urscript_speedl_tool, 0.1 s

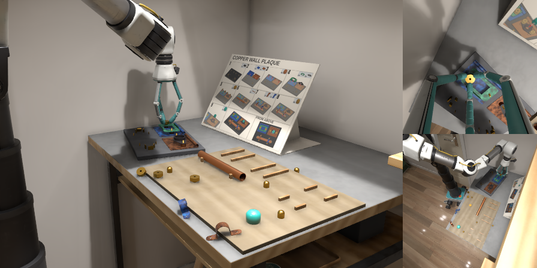R -131 360 1347, 0 100 0, 55 0 -84, 19, tips 0 -15 199, 14 8 199, -14 8 199. Base. Camera 406, 0 29 96, 100 1 0

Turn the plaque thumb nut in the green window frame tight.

speedl(in_tool([0.000, 0.000, 0.000, 0.00, 0.00, 0.00]), a=5)
rq_move(225)
set_thumb([0.000, 0.000, 0.000])
set_index([0.006, 0.010, 0.002])
set_middle([0.000, 0.000, 0.000])
set_base([0.000, 0.000, 0.00])
